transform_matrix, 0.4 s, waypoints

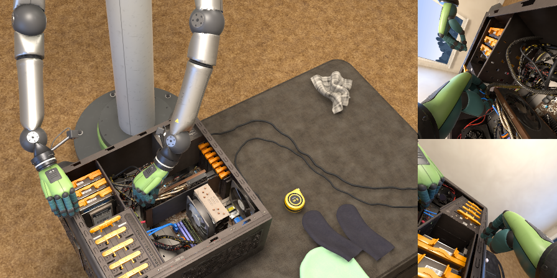R 704 -129 679, 37 24 -90, 78 44 44, 0, tips 11 46 120, 22 48 125, 3 54 126, -13 51 122, -27 53 110. L 646 76 620, 32 11 -94, -35 94 -1, 2, tips 14 -38 123, 16 -65 125, 7 -45 63, -10 -43 56, -22 -41 51. Camera 1533 134 2211, -57 6 -82, 3 100 5
right matrix: -0.503 0.779 0.375 0.704 0.864 0.442 0.241 -0.129 0.022 0.445 -0.895 0.679; gripper: 0.000; thumb: 0.011 0.046 0.120; index: 0.022 0.048 0.125; middle: 0.003 0.054 0.126; ring: -0.013 0.051 0.122; little: -0.027 0.053 0.110
left matrix: -0.879 -0.353 0.321 0.646 -0.335 0.935 0.112 0.076 -0.340 -0.009 -0.940 0.620; gripper: 0.002; thumb: 0.014 -0.038 0.123; index: 0.016 -0.065 0.125; middle: 0.007 -0.045 0.063; ring: -0.010 -0.043 0.056; little: -0.022 -0.041 0.051

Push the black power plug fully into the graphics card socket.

right matrix: -0.502 0.779 0.374 0.704 0.864 0.442 0.241 -0.129 0.022 0.444 -0.896 0.678; thumb: 0.011 0.046 0.121; index: 0.023 0.047 0.125; middle: 0.004 0.051 0.125; little: -0.027 0.053 0.109
left matrix: -0.867 -0.378 0.326 0.647 -0.358 0.926 0.122 0.083 -0.347 -0.011 -0.938 0.620; gripper: 0.000; thumb: 0.010 -0.058 0.115; index: 0.023 -0.023 0.102; little: -0.021 -0.041 0.052
